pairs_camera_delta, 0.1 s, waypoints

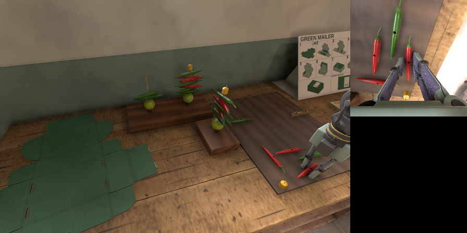R 425 160 537, 0 76 65, 47 57 -67, 21. Base. Camera 1358, 0 -76 -65

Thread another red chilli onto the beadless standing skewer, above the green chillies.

position x=+0 y=+0 z=+0 rotation rx=-0.1 ry=+0.1 rz=-0.1 grip=-12 | base forward=+0 left=-1 turn_left=+0.0
